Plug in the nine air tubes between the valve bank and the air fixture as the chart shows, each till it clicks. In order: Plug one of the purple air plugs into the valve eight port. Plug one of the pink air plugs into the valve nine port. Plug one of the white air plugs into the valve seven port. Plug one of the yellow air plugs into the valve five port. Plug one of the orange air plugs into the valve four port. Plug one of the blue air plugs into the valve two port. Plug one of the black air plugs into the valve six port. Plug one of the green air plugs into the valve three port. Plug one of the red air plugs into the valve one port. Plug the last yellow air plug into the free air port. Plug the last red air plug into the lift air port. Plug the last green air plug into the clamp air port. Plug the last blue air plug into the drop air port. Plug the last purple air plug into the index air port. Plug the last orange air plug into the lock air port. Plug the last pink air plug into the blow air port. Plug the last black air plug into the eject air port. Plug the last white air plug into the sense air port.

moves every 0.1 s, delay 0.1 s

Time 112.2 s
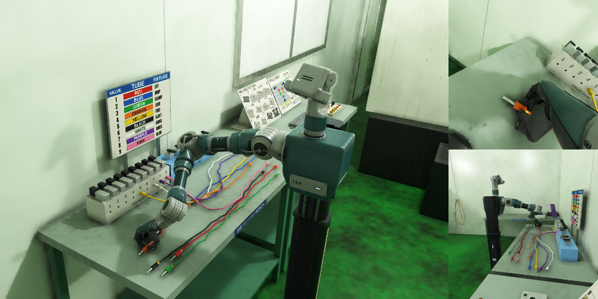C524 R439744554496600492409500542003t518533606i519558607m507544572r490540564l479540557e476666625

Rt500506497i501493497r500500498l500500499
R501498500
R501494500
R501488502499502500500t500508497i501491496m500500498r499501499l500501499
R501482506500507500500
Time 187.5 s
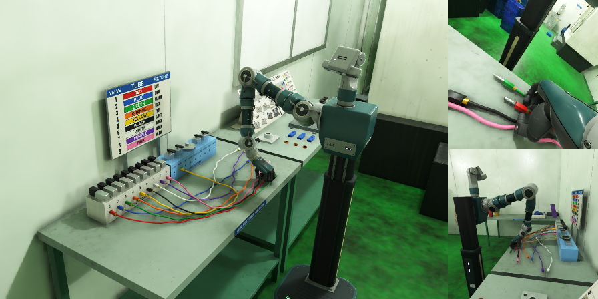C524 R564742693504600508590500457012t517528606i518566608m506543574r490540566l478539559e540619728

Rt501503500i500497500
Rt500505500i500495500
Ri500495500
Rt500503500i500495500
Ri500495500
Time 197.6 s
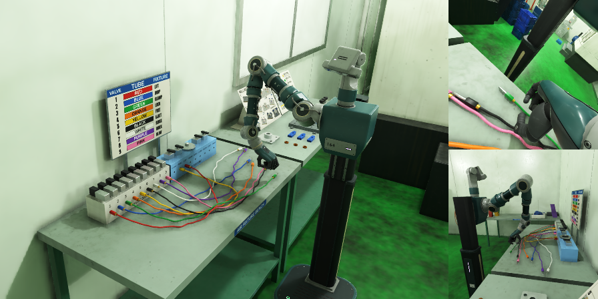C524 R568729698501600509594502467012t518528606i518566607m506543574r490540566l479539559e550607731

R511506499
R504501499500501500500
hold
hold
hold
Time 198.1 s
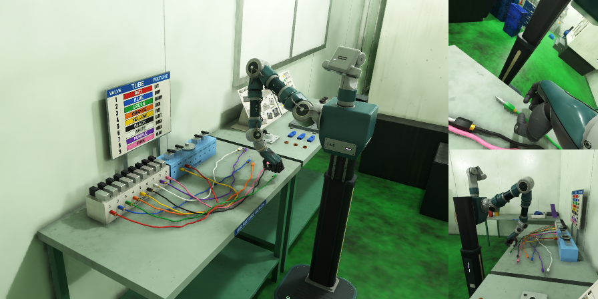C524 R574732698503600509591500460012t518528606i518566607m506543574r490540566l479539559e549608731

hold
R500500499
R500501498
hold
R500500499
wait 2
R503505502500503500500
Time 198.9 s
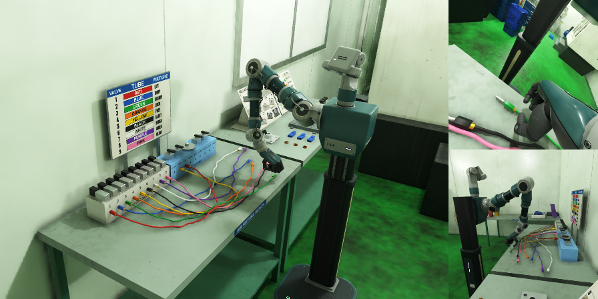C524 R573732698504600509592500460012t518528606i518566607m506543574r490540566l479539559e549609731

R506511506499506500500
R508516508499508500500
R507519508500508500500
R505518505500505500500
R502515501
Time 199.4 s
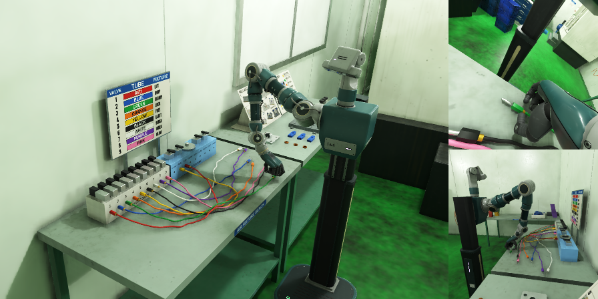C524 R576739702505600507586500450012t518528606i518566607m506543574r490540566l479539559e548613733

R501508499
hold
hold
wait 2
R500500499t500505500i500495500
hold
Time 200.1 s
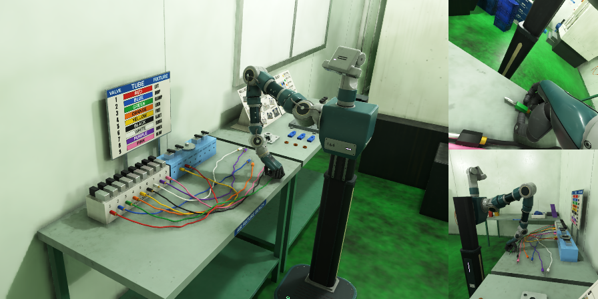C524 R577742702505600507586500449012t518528606i518566607m506543574r490540566l479539559e545617733

hold
R501500499i501495500
Rt500501500
Rt500502500i501495500
Rt500501499i500498499
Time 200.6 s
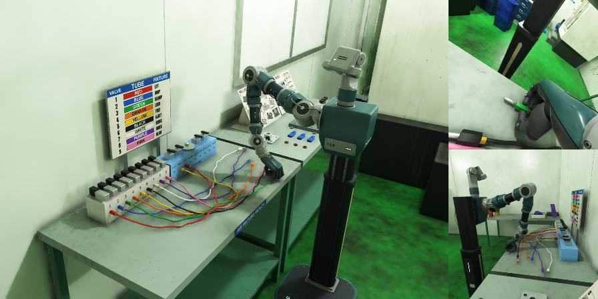C524 R577742702505600507586500449004t518533606i518560608m506543574r490540566l479539559e545617733

Rt500502498i500497498m500500499r500501498l500500499
Rt500504498i500496498m500500498l500500498
Rm500500497r500500497
Ri501495499r500500498l500500498
Rt501505498i501495498m500500498
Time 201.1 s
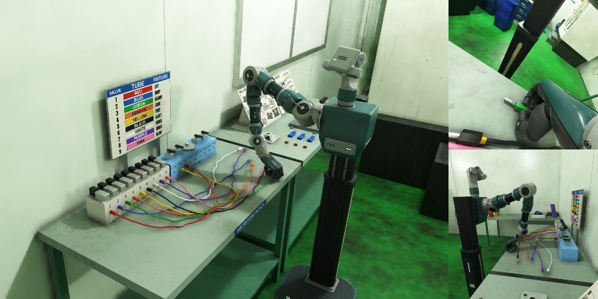C524 R576742702505600507586500449003t517534606i518558607m506543572r490541564l479539558e545617733

R501498499t501506498i501494498r500501498
R501494499t501507497i501493497m500500498l501500499
R497487498500498500500
R491479496500495500500t501508496i502492496r500500499l500501499e512483502
R482472492500489500500e512480500
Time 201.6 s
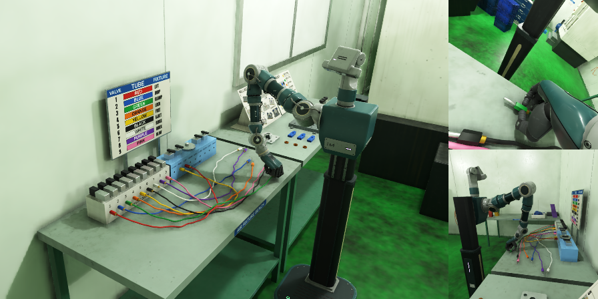C524 R576740702505600507587500450002t518534606i518558608m506543569r490541562l479539556e547615733

R471468488501483500500t501510496i502491495m500500499r500500499l500501499e509481498
R459471484501479500500
R450481481501477500500t501511495i501490494m500501498r500501499
R445490479501477500500
R443496478501477500500t501512493i501488493r500501498l500500499
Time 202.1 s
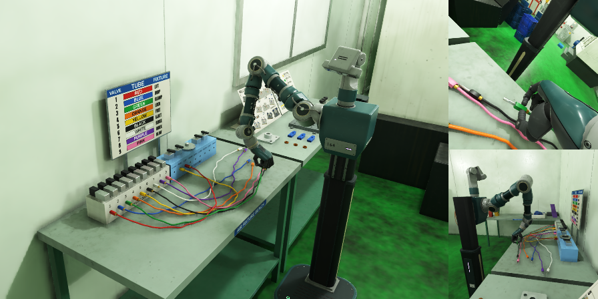C524 R559726697502600509598500479002t518534607i520558608m506544568r490541560l478541555e549608731

R443497479500477500500e474531489
R444497479500477500500e475533488
R444497480501477500500t501514492i502487492m500500499l500500499e475534485
R445498481501477500500
R444498480501477500500t501515492i502486491m500500498r500500499
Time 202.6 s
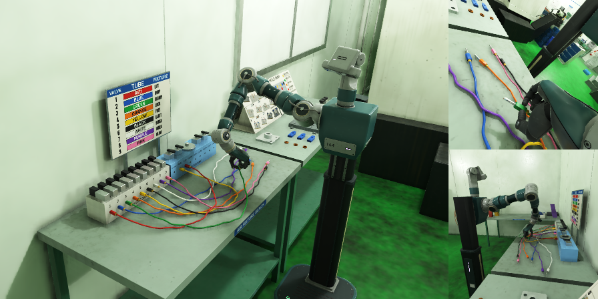C524 R528725687499600509598499520002t518534607i520558608m506544566r490542559l478541554e536622725

R444498481501476501500
R445498481501476501500t502516491i500485490l501501499
R445498481501477501500
R445498481501477501500t502517489i503484489m500500499r500501499
R445498482500476501500
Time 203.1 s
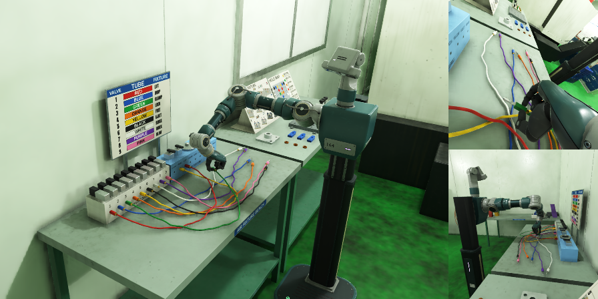C524 R497724677496600509581498558002t518534607i519557608m506544565r490542558l479541552e525641714

R450504486501478501500t502518489i503483489r499501498l500500499
R460514492501481501500
R473521498501485501500e495516479
R485521503500490501500
R493515504500494502500
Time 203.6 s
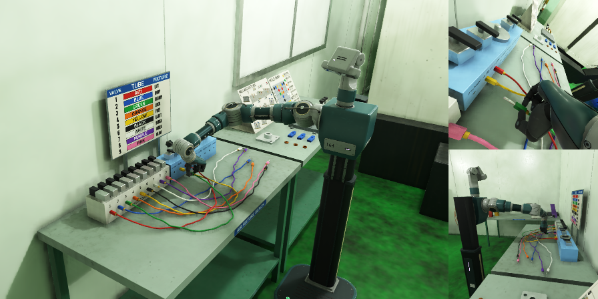C524 R473729671494600507556497583002t518534607i518557608m507544564r490543556l478542551e520656700

hold
R501502500
hold
hold
hold
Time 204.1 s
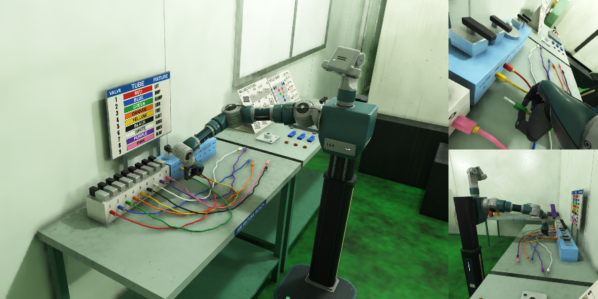C524 R471733672492599507552498585002t518534607i518557608m507544564r490543556l478542551e519657699

hold
R503498502
hold
hold
hold
R494499504501498501500
